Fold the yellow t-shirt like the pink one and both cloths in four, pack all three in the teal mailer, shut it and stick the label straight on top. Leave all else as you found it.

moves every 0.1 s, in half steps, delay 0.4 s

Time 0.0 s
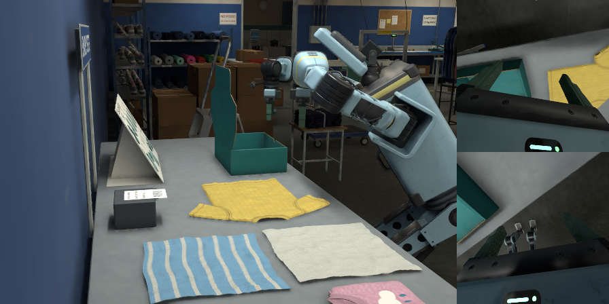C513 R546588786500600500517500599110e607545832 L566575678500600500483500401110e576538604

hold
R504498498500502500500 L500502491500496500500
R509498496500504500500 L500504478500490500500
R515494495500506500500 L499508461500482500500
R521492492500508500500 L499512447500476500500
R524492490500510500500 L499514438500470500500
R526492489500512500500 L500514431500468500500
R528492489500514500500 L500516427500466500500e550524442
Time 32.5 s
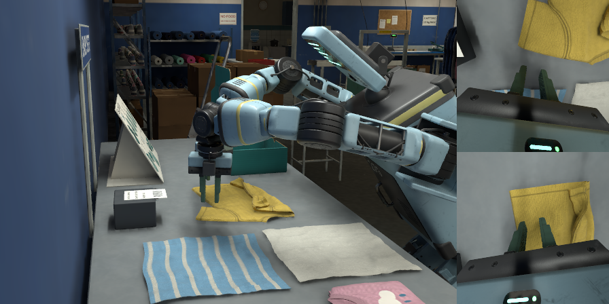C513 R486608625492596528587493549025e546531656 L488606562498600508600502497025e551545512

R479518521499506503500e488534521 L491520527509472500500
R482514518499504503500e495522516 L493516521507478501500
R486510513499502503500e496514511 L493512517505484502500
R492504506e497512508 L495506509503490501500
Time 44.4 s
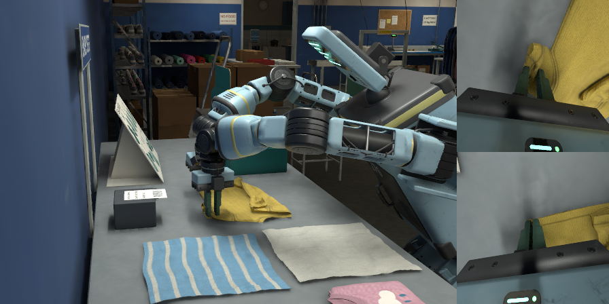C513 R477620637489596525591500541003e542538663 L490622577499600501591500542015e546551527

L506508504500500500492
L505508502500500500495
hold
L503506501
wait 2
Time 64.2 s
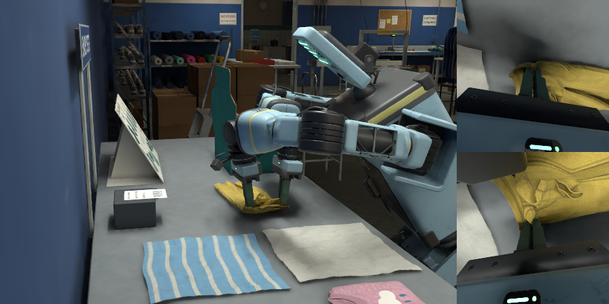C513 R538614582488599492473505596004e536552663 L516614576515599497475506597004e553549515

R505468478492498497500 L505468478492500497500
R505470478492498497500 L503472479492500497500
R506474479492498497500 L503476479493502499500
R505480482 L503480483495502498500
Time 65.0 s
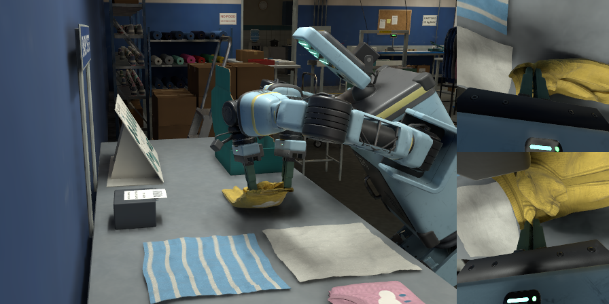C513 R540600574491597479472518594004e537547662 L518600567518597484478520596004e555542515

hold
hold
B501496500
B502488500
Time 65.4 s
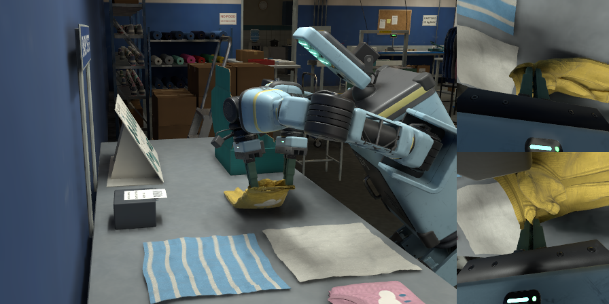C513 R540598572492597477472519594004e538547661 L519598565518597483478521595004e556541515

B503479500
B504473500
B505471500
B505473500
B504478500
B502485500
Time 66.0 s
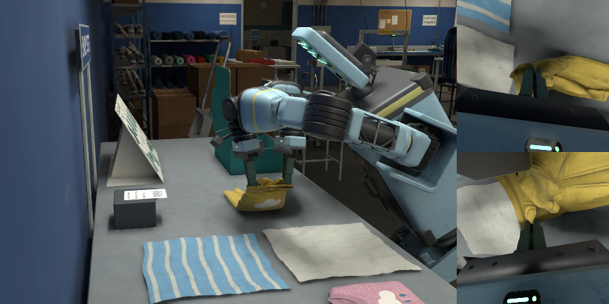C513 R539598576492597478472519594004e537547666 L518598569518597483478521595004e555541519

B501493500
hold
hold
hold
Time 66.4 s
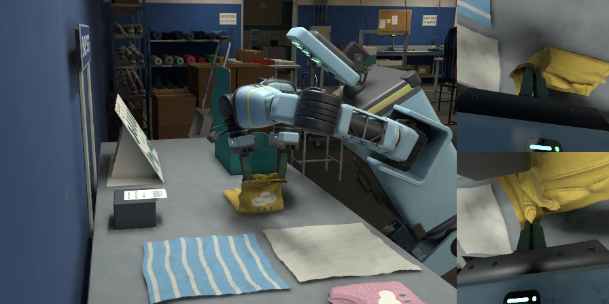C513 R536598588492597477472520594004e534547677 L515598582518597482478522595004e552541531

hold
hold
hold
hold
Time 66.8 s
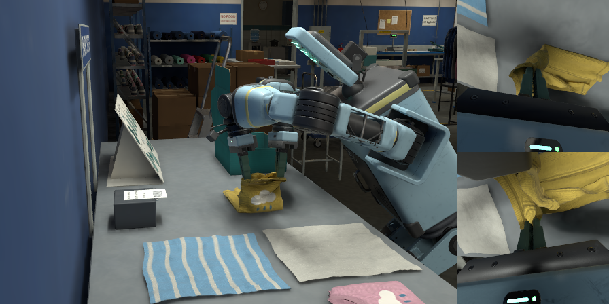C513 R536598590492597477472519594004e534547679 L515598583518597483478521595004e552541532

R498500505497500499500 L498500505497500499500
R495498513496500500500 L495500513496500500500
R492498520493500499500 L492500520493502499500
R492498524492498497500 L491498522493502499500
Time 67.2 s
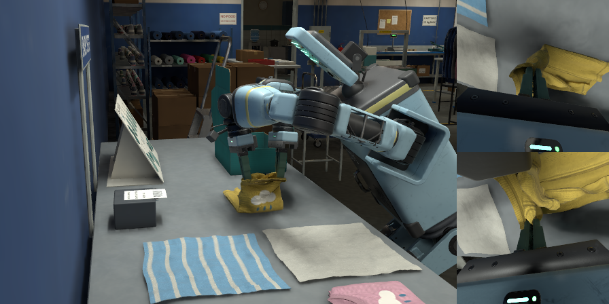C513 R536598590492597477472519594004e534547679 L515598583518597483478521595004e552541532

R489498528492498497500 L488498526490502498500
R489498528490498498500 L488498530490502498500
R490498529488498497500 L489500532490502498500
R489498532488498497500 L488498530488502499500
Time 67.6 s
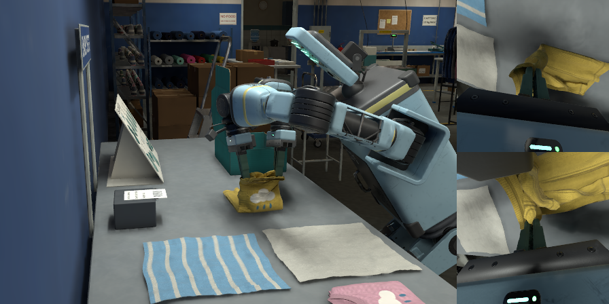C513 R535598593492596474472523593004e533548683 L514598586519596479479525594004e550540536

R488498530488498497500 L488498530488502497500
R490500529488500497500 L488500530488502497500
R490504529488500497500e499516552 L490504529488502497500e489492554
R490510529489498496500e500518551 L491508527488502499500e493482559
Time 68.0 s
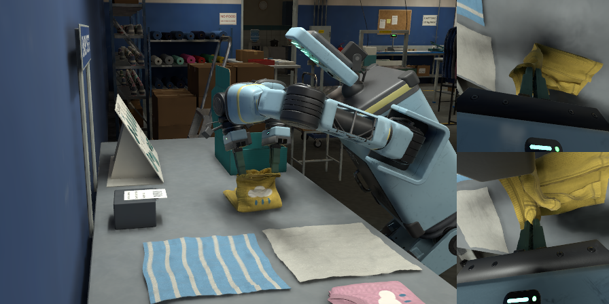C513 R533597599494594466471531590004e530550693 L511597593520594472480532593004e546540545

R492514529489498496500 L491512527488502499500e493492555
R493516526488498497500 L490516525488502499500
R492518524488498497500 L492520524488502497500
R494520523489498496500 L494520523488502497500
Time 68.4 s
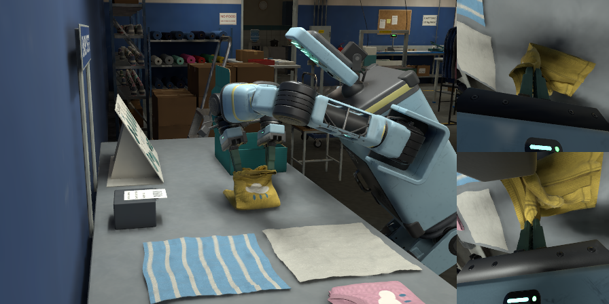C513 R530598606496590457471540587004e529554705 L509598599522590463482541589004e542539557

R494522521488498497500 L493522521488502497500e495508554
R493522521488498497500 L493522521488502497500e500502558
R493524521488498497500 L493522521487502500500
R494524519488498497500 L494524519487504500500
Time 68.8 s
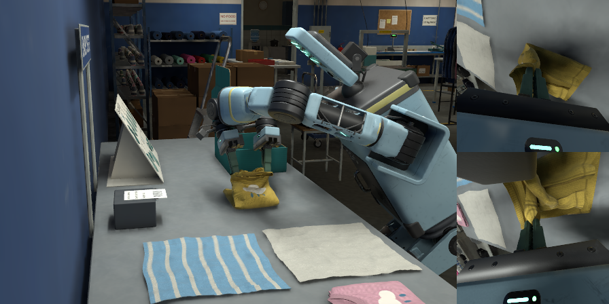C513 R529601611499586449471548583004e530560715 L507602605523586455484549586004e540540568

R496524515488498497500 L494524514488502497500
R497522512489498496500 L495522512489502496500
R496518511492500497500 L496518511493502499500
R496514506495500498500 L499514507496502500500
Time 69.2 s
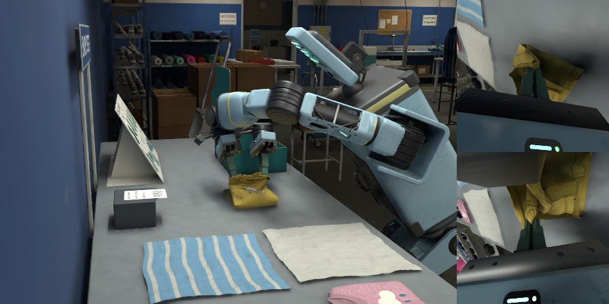C513 R527607616501581441471556577004e531568724 L506607609524581446486558581004e539542580

R499508503 L499506503496500500500
hold
hold
hold
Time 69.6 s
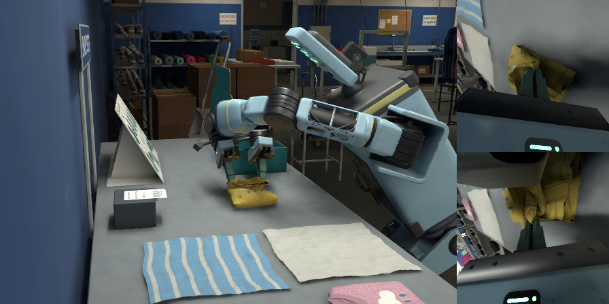C513 R526611618503577436471562573004e534574730 L505611612524577441488563577004e539547587

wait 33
L500502500
Le496514491
hold
L500500500e495518489
R500502504497498499500 L498502505497502499500e498514505
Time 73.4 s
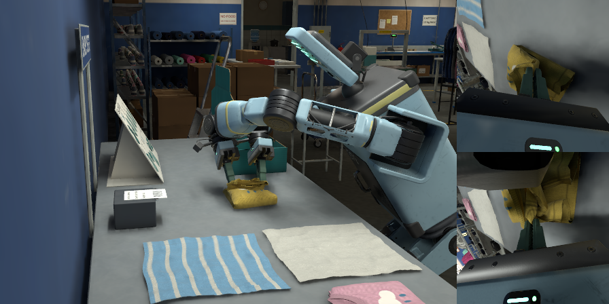C513 R526612619503576435471563572004e534575731 L505612612525576440488564576004e539548589

R500506509495498498500 L498508510e501508520
R499508512493498499500 L497508512496502500500
R499508512 L499508512
R498502505497500499500 L499504507497500499500
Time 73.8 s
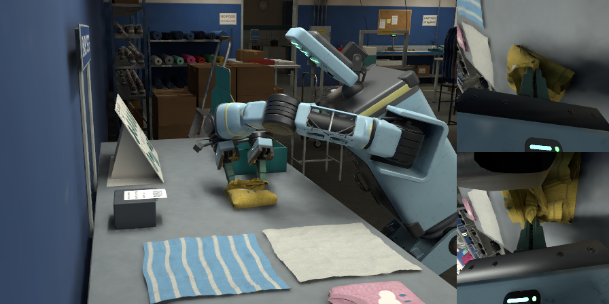C513 R526612619504576435471563572004e534575731 L505612612525576440488564576004e538551587

hold
hold
hold
R500500500500500500528 L500500500500500500528
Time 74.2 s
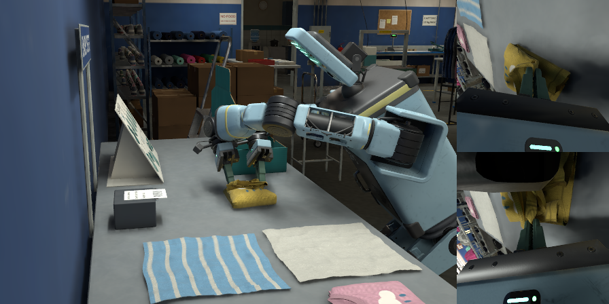C513 R526613621505574433471566570004e536578734 L504613615524574437489566574004e538553591

hold
hold
hold
hold
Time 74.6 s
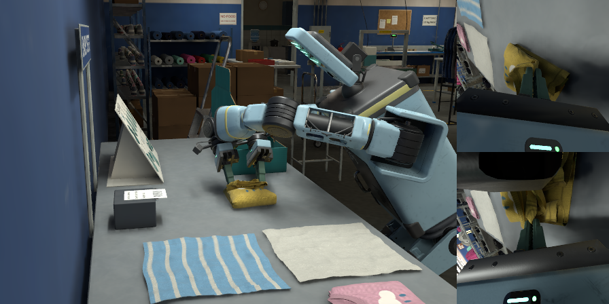C513 R526613621505573432471566569007e536578734 L504614615525574437489567574006e538554592

hold
hold
hold
hold
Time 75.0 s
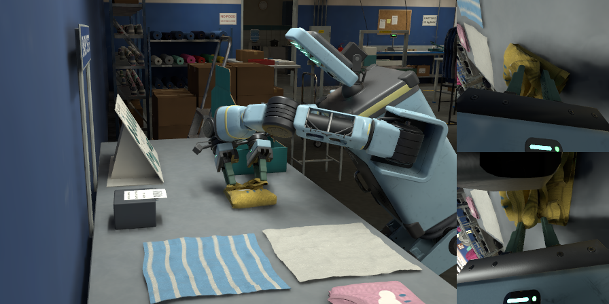C513 R526613621505573432471566569032e536578734 L504614615525574437489567574032e538554592

R499496507503500501500 L497494508503500501500
R496490515508500503500 L495486513508500503500
R496482520513502505500 L495478518515498504500
R496474520520504504500e494452492 L495472518520496504500
R495468513525504506500e489438478 L495464513525496506500e504460471
R497464508530504507500 L496460506530496507500e507446454
R500462504533504508500 L499460503534498506500
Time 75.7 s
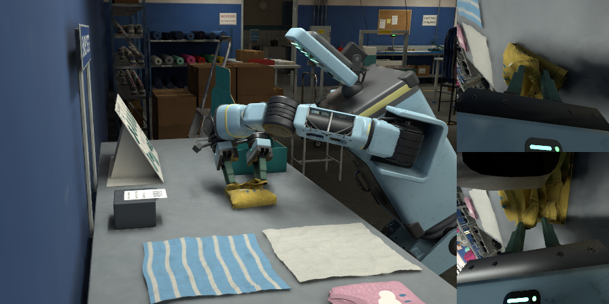C513 R525612622504575434471564571032e536577735 L504612616524576439489564576032e538553592

R503460501533504508500 L500460500534502506500
R508464498532506507500 L496464493533510504500
R515466495529508506500 L492466484531516500500
R524470490527506505500 L489470474529518499500
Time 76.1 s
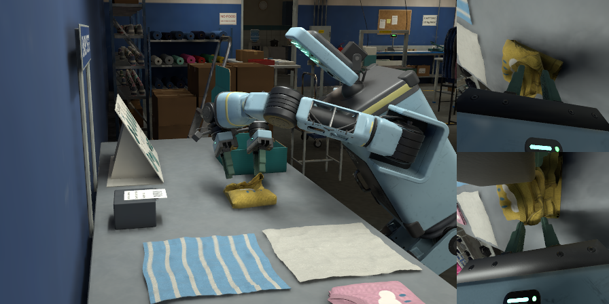C513 R524605626499586448471549582032e534565730 L503605619522586455484549586032e539545586

R528474489522506505500 L490474470527518500500
R528478489520504504500 L489480468522516500500
R526482489517504503500 L488484470520514499500
R522486491512504503500 L490488476515512499500
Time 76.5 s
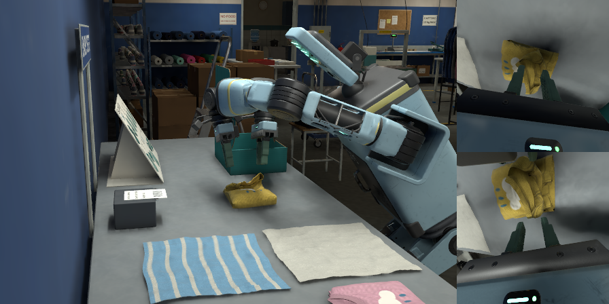C513 R526597625492595470473527592032e532551719 L502597618518595476489526596032e540538571

R516490492510502502500 L493492481512508501500
R509496496
L498500496
hold
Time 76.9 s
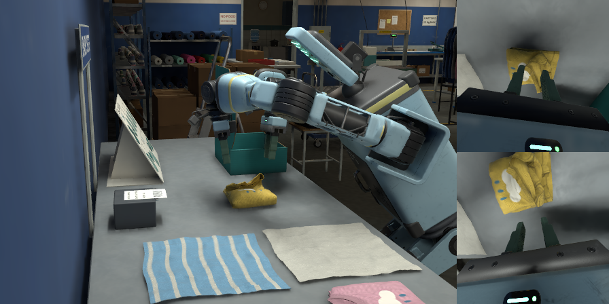C513 R532592623489598486476511596032e533542708 L500592611515598491501508600032e542538559

hold
R504498509500506500504 L506502495503506501524
R512498521501510497500 L513504491503514501500
R518496531501516497500 L518506487504520503500
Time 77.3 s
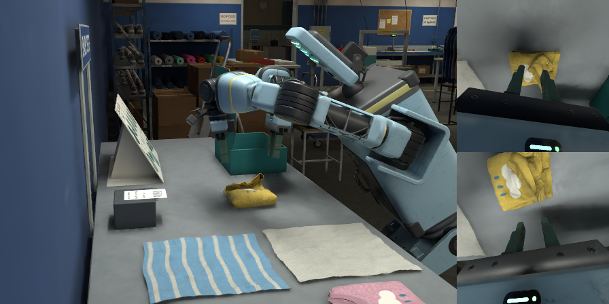C513 R535591622488599490477507597032e533540704 L499591608515599496505503600032e543538555

R519496540501520497500e509486531 L521508483506524504500
R521496543503524496500e510482535 L525508479508528503500
R524496544502526495500 L527510478508530503500
R524494544502526495500 L526510481507532505500
